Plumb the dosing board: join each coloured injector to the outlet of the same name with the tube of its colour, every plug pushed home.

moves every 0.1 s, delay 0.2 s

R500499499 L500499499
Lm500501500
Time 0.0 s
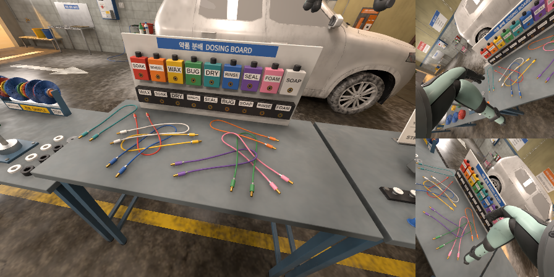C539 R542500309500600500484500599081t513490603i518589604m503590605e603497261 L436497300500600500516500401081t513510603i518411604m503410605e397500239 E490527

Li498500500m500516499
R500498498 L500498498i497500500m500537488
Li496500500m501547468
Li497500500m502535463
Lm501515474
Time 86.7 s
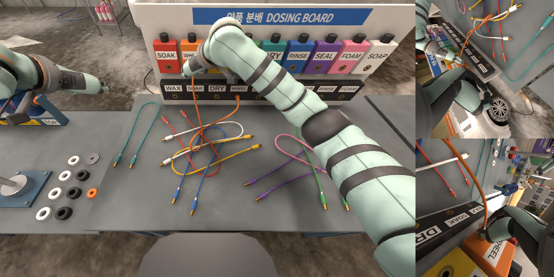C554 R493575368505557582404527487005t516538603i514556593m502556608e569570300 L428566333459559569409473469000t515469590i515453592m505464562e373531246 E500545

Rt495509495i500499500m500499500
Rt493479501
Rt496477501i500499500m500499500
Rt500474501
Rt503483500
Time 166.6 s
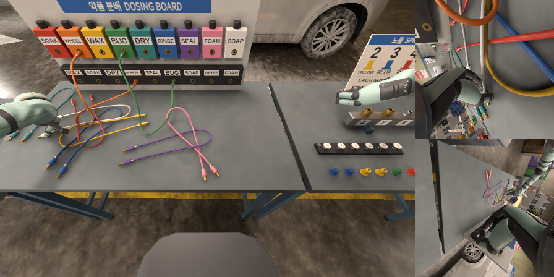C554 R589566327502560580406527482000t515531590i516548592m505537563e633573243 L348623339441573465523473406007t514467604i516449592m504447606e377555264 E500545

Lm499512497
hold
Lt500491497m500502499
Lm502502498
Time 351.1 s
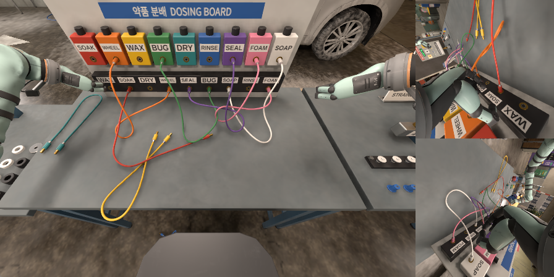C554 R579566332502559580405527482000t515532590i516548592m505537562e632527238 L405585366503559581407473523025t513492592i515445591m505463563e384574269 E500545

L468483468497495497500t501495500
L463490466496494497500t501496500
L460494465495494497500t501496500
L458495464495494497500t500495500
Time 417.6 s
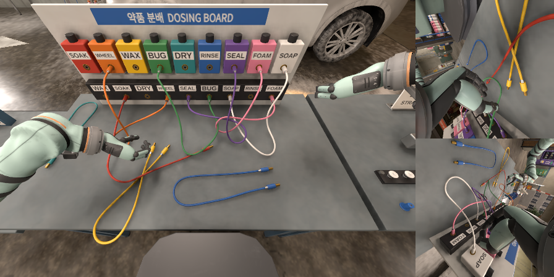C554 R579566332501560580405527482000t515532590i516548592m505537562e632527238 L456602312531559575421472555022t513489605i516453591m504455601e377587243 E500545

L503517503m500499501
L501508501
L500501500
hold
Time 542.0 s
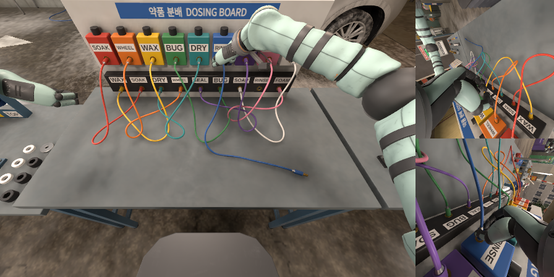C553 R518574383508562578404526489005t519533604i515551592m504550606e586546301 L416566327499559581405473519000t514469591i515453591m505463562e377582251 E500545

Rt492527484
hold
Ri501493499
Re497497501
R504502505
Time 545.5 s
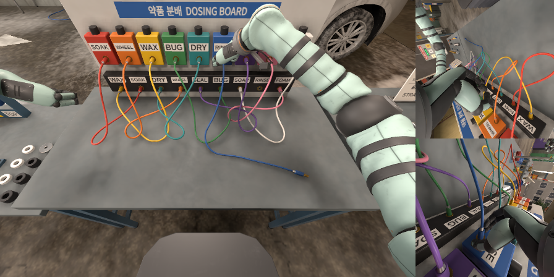C554 R518573381510562578404526492026t514514604i515553593m503553607e583559299 L416566326499559581405474519000t514469591i515453591m505463562e377581249 E500545

R505485452500524500500t499499494
R514498451500525500500t500503493
R522508455500525500500t500505493
R528515459499524500500t500505495
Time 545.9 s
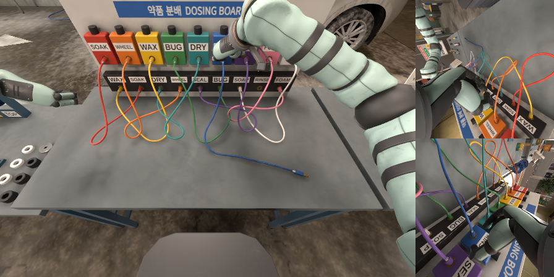C554 R519563364532561572406526520027t513504598i515551592m505536563e588552298 L416566326499559581405473519000t514469591i515453591m505463562e377581249 E500545

R530519461499524499500t500505498
R531521463499525499500t500505499
R532521463499525500500t501506500
R532521463499525500500t501505500
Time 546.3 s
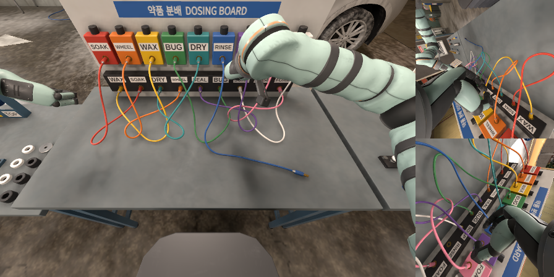C554 R529568348553561559417526549021t513510591i515551592m505536563e595549295 L416566326499559581405473519000t514469591i515453591m505463562e377581249 E500545

R532521464499526499500t501505500
R532521465499526499500t501506500
R531521468498525499500t501506500
R531522472498525499500t500506500
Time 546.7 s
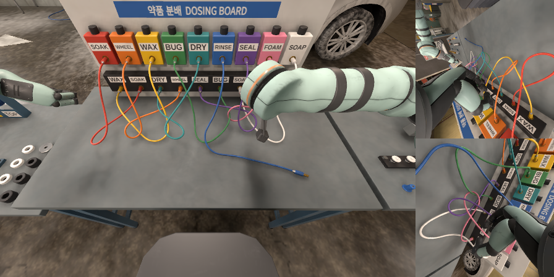C554 R543578331571561536440525576015t514516591i515551592m505536562e600543293 L416566326499559581405473519000t514469591i515453591m505463562e377581249 E500545

R530524475499526500500t500505500
R529527477499526500500t500505499
R529532475499525499500t500504499
R528537473499524499500t500504500e499508503
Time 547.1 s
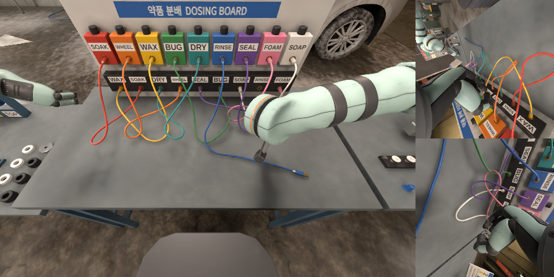C554 R558589316580560503476526594007t514524591i515551592m505536562e600533291 L416566326499559581405473519000t514469591i515453591m505463562e377581249 E500545

R523537475499521500500t500503500
R517534480499516500500t500503500
R511526488500510500500t500500499i500498499
R506518494t501508495i502490495m500500498
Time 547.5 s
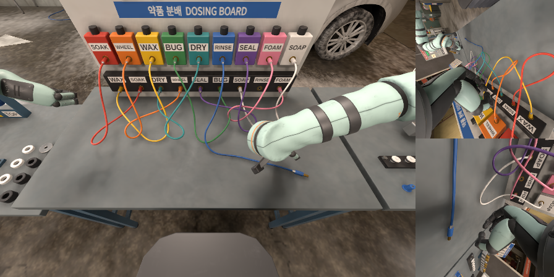C554 R568603306577559478507527596003t515528591i515551592m505536562e599535292 L416566326499559581405473519000t514469591i515453591m505463562e377581249 E500545

R503509497t500500499i500498499m500501500
Rt501509496i501492496m500500499
Rt500498503i499503503m500500501
Rt500503500i500497500m500500499
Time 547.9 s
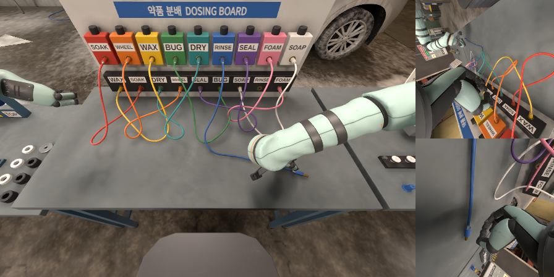C554 R572614301574559468519527594000t515533588i517545589m505536561e598541293 L416566326499559581405473519000t514469591i515453591m505463562e377581249 E500545

Rt499497502i499503502m500500501
hold
hold
Rt500499501i500501501
hold
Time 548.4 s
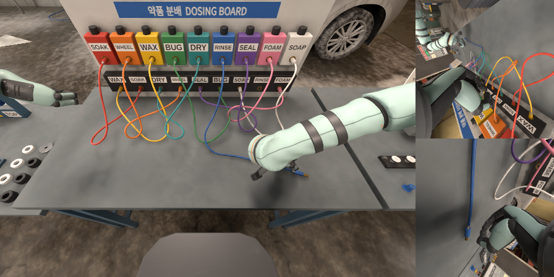C554 R572614301574559469519527595000t515532590i516546591m505536562e598541293 L416566326499559581405473519000t514469591i515453591m505463562e377581249 E500545

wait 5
Rt500494505m499494502
Rt499485511m499498507
Rm499504512
Rt499489507m500506513
Rt499493504m500504511
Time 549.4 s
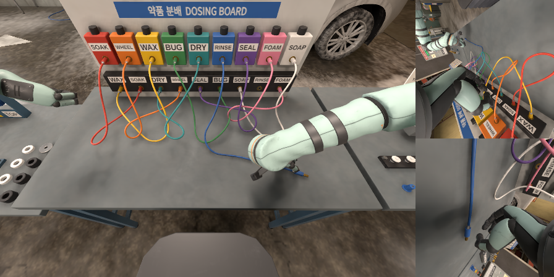C554 R572614301574559469519527595005t514522598i516547592m505533567e598541293 L416566326499559581405473519000t514469591i515453591m505463562e377581249 E500545

Rt500495503m500502508
Rt500496502m500501507
Rt500498501m500501507
Rm500501507
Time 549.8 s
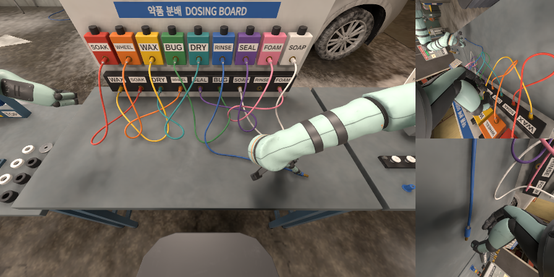C554 R572614301574559469519527595017t513513604i516548592m504538580e598541293 L416566326499559581405473519000t514469591i515453591m505463562e377581249 E500545

Rm499502507
Rm500502507
Rm500503506
Rm500503506
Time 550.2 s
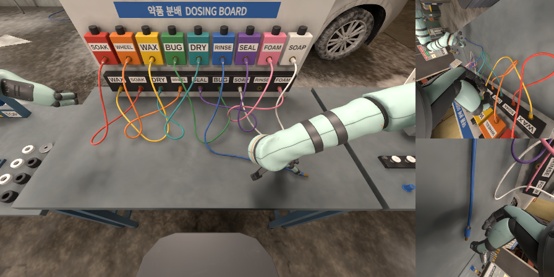C554 R572614301574559469519527595020t513511605i516547592m504540590e598541293 L416566326499559581405473519000t514469591i515453591m505463562e377581249 E500545

R501502499m500503506
R502505499m500504506
R503508499m500504506
R504510498m499505505e506515498
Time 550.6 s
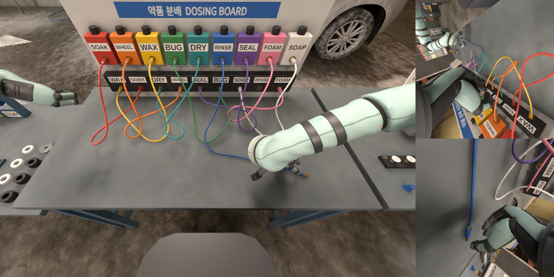C554 R573615301574559469519527595022t513511605i516547592m504543599e598541293 L416566326499559581405473519000t514469591i515453591m505463562e377581249 E500545

R504510497m500503504e506515498
R505510497m500502502e504512498
R504509498e505510498
R504507498e503508498
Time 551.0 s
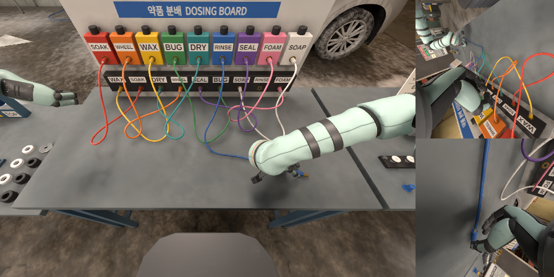C554 R574620301574559468519527594024t513511605i516547592m503549605e600546293 L416566326499559581405473519000t514469591i515453591m505463562e377581249 E500545

R503505498e502505499
R502503498
hold
hold
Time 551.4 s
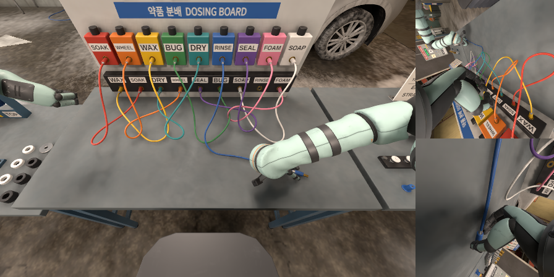C554 R575623300574559469519527594024t513511605i516547592m504549605e601549292 L416566327499559581405473519000t514469591i515453591m505463562e377582249 E500545

Rt500512500
Rt501525499
Rt502531494
Rt503527492
Rt505534483
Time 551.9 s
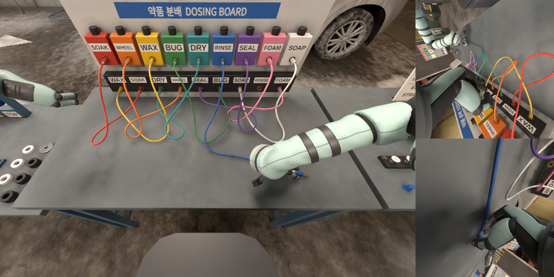C554 R575624300574559469519527595014t513522605i516547592m504549605e601550292 L416566327499559581405473519000t514469591i515453591m505463562e377582249 E500545

Rt505536478m500497499
Rt505537474m500494498
Rt506536473m501489496
Rt506535472
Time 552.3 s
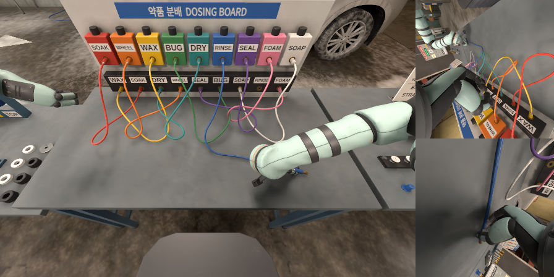C554 R575623300574559469519527595006t514534603i515553593m503554607e601550293 L416566327499559581405473519000t514469591i515453591m505463562e377582249 E500545

Rm501487495
hold
hold
hold
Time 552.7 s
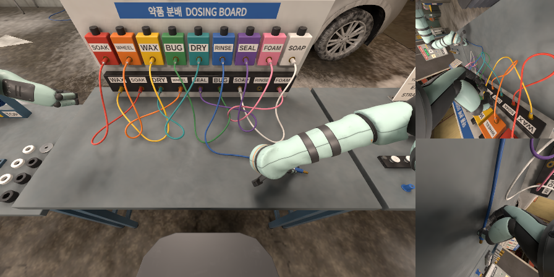C554 R575623301574559469519527595005t514538602i515556594m503555607e601549293 L416566327499559581405473519000t514469591i515453591m505463562e377582250 E500545

R502489505
R502476511
R500466520500499501500
R500462527500497500500m501492497
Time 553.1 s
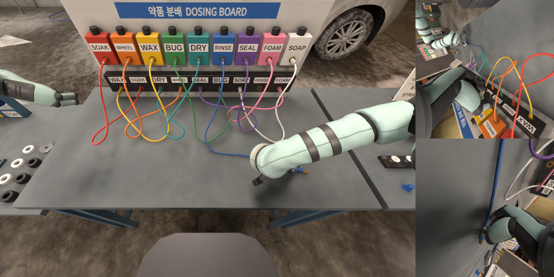C554 R576622301574559469519527595004t516540601i514558594m502556607e602548292 L416566327499559581405473519000t514469591i515453591m505463562e377582249 E500545

R500467528500489500500t500525476i502488498m500498499e514493490
R500475525500481500500t500525475e520506487
R500480523500477500500t499525474m500499500
R498481521501476500500t499526474m500499500
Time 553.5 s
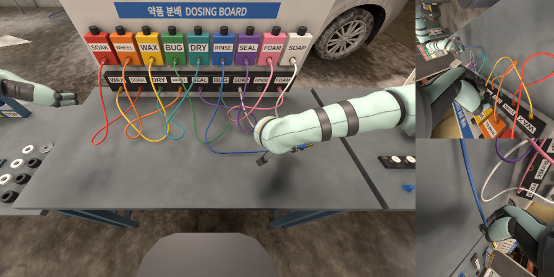C554 R575609311575560472514527595000t519547597i514558593m503547605e605540289 L416566326499559581405473519000t514469591i515453591m505463562e377582249 E500545

R494481519501476500500t498525474m501500500
R490481517500476500500
R485483514500476500500
R481487512500476501500
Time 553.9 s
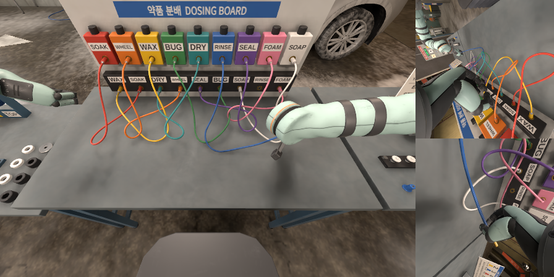C554 R574600322580560498482527594000t519548596i514559593m503549606e613543282 L416566326499559581405473519000t514469591i515453591m505463562e376581249 E500545

R484493515500476501500
R489498521500476501500
R494502524500476501500
R498505525500476500500
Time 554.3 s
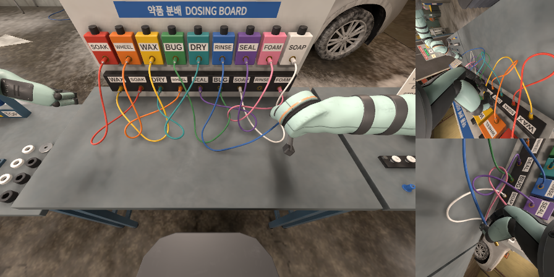C554 R566593331573561530445527579000t519548596i514559593m503549606e617545279 L416566326499559581405473519000t514469591i515453591m505463562e377581249 E500545

R500507526500476500500
R500507526500476501500
R499508526500476501500
R499509526500476501500
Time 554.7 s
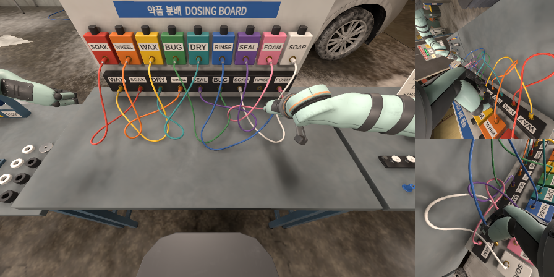C554 R564595343558561553421528555000t519548596i514559593m503549606e620547275 L416566326499559581405473519000t514469591i515453591m505463562e376581249 E500545

R499509526499476501500
R499510526499476501500
R499510525500476500500
R499509525500477500500
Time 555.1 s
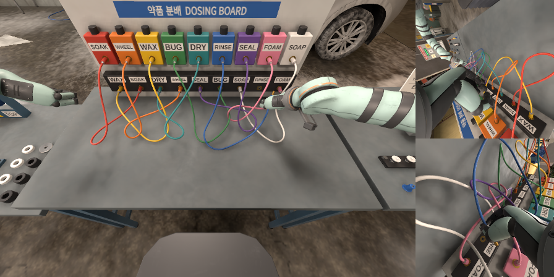C554 R562600356535562570406527523000t519548596i514559593m503549606e621548274 L416566326499559581405473519000t514469591i515453591m505463562e376581249 E500545

R499508525500480500500
R500507523501483500500
R500506518501489500500e488518511
R500504514e488511511
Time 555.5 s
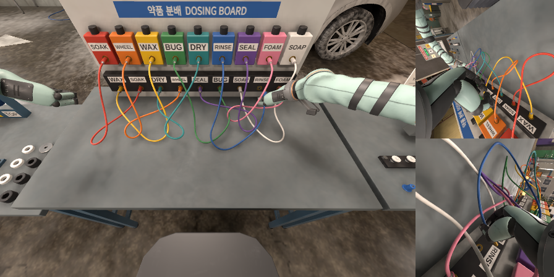C554 R561604366513563576404527494000t519549596i514559593m503549606e617549279 L416566326499559581405473519000t514469591i515453591m505463562e376581249 E500545

R500501508e492506507
Re497503503
hold
hold
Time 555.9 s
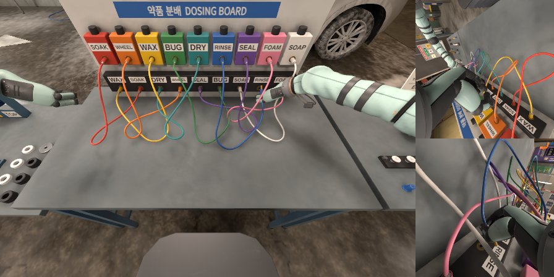C554 R561607375502563578405527481000t519549596i514559593m503549606e613555283 L416566326499559581405473519000t514469591i515453591m505463562e376581249 E500545

R500497492
R499496484
R500492477
R502489473
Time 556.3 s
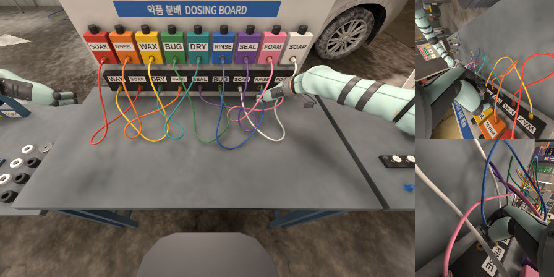C554 R561606374503563578405527482000t519549596i514559593m503549606e614554282 L416566326499559581405473519000t514469591i515453591m505463562e376581249 E500545

R503488471
R504488471t501525474m500497499
R504488472t501525472m500495498e512486483
R504488472t501526471m500494497e512485481
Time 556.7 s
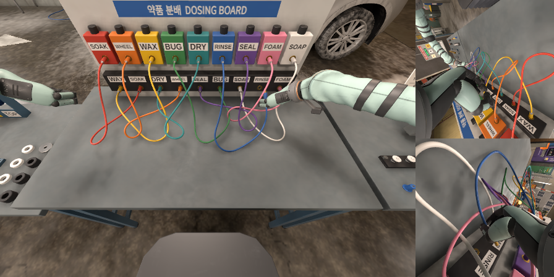C554 R561602362503563578405527482000t519549596i514559593m503549606e620548275 L416566326499559581405473519000t514469591i515453591m505463562e376581249 E500545

R504489471t501527470e511487481
R504491471499501501500t501527469m501496498e511488480
R502493473498506501500m501497499
R500494476497511500500
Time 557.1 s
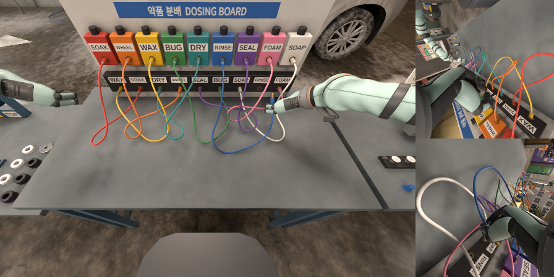C554 R563599352503562578405527482000t519549596i514559593m503547604e626542266 L416566326499559581405473519000t514469591i515453591m505463562e376582249 E500545

R499497477496514500500t502527469
R499498479496515501500
R499500480497515501500t502527468
R498500480497515501500
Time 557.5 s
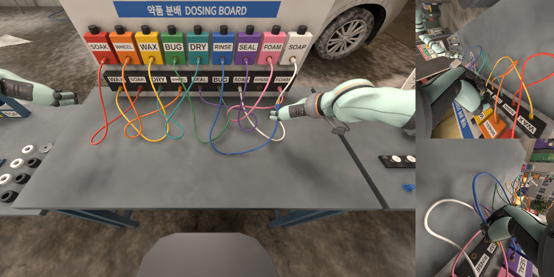C554 R564596339514565575404526495000t519549595i514559593m503547605e628537260 L416566326499559581405473519000t514469591i515453591m505463562e376581249 E500545

R498501480496515502500
R498502481496516502500
R498503481497516502500
R498504481497515502500
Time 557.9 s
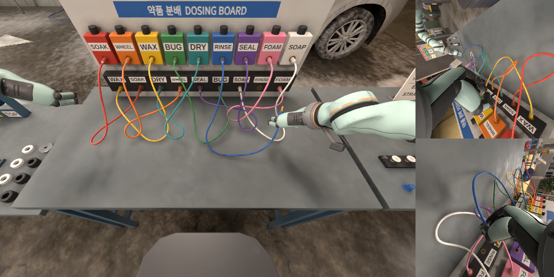C554 R564597331529569566404525516000t519549595i514559592m503547605e629538258 L416566326499559581405473519000t514469591i515453591m505463562e376581249 E500545

R499506482497515502500
R499508483497516502500
R499509484497516502500t502527467
R498511485497515503500
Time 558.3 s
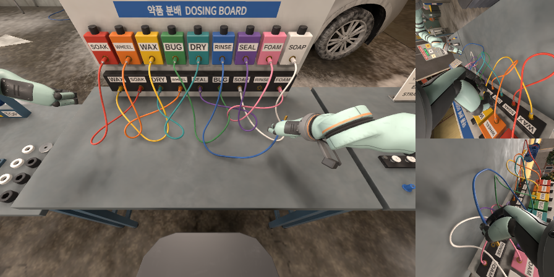C554 R563599323541573555410523537000t519549595i514559592m503547605e629539260 L416566326499559581405473519000t514469591i515453591m505463562e376581249 E500545

R499512486498515503500
R499513487498515502500e495519512
R499515489498515503500e495528510
R499515490498515503500e495529509
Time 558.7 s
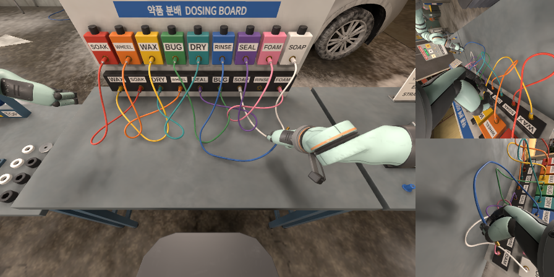C554 R563605316550576541420522556000t519549595i514560592m503547605e627544264 L416566326499559581405473519000t514469591i515453591m505463562e376581249 E500545

R500516491498516503500
R500517493499515503500
R500518495499511502500
R500517496499507501500
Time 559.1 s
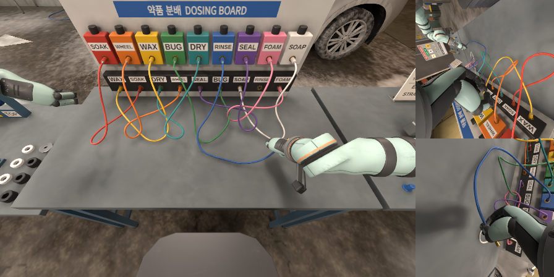C554 R563611312554579529433521571000t519549595i514560592m503547605e625555268 L416566326499559581405473519000t514469591i515453591m505463562e376581249 E500545

R500513497500504501500
R500509499
R500504499
hold
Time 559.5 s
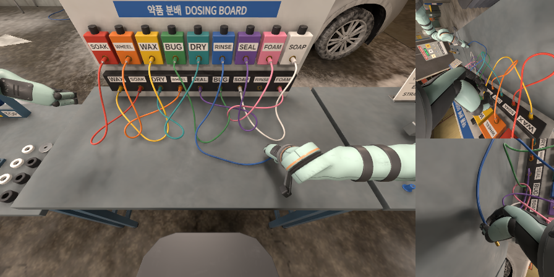C554 R563619310555581519444520580000t519549595i514560592m503547605e623561270 L416566326499559581405473519000t514469591i515453591m505463562e376581249 E500545

hold
hold
Rt496502497i499505497m500513500
Rt492477506i499508496
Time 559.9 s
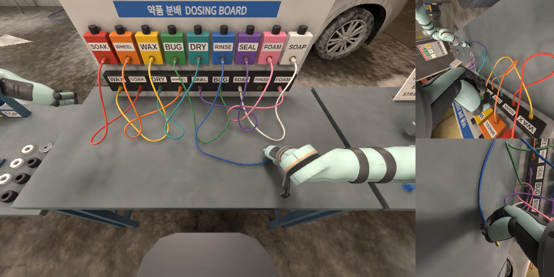C554 R563621310555581519444520580000t519549595i514560592m503547605e623562270 L416566326499559581405473519000t514469591i515453591m505463562e376581249 E500545

Rt491465510i499508495m501511498
Rt498460511i500500504m501514500
Rt502471505i503491505m500517501
Rt502478501i503491505m500513501
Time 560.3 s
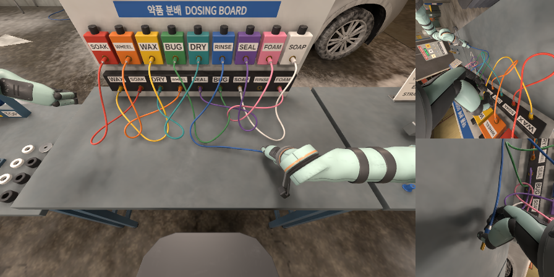C554 R563621310555581519444520580017t512533600i514567589m503558604e623562270 L416566326499559581405473519000t514469591i515453591m505463562e376581249 E500545

Rt501481499i503491504m500506501
Rt499483498i501490503
Ri501490503
Ri500490502
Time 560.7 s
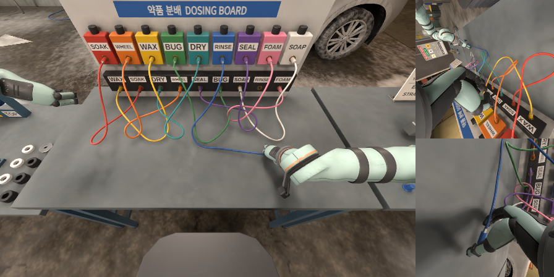C554 R563621310555581519444520580054t513500605i517559595m503573605e623562270 L416566326499559581405473519000t514469591i515453591m505463562e376581249 E500545

Rt500498499i500491501
Ri499495502
Rt500499500i500499503
Ri500502504
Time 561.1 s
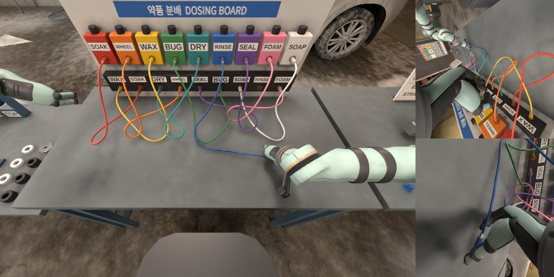C554 R563621310555581519444520580059t513489603i518547599m503573605e623562270 L416566326499559581405473519000t514469591i515453591m505463562e376581249 E500545

Ri500504504
Ri500505503
Ri500504502
R500499502i500504502
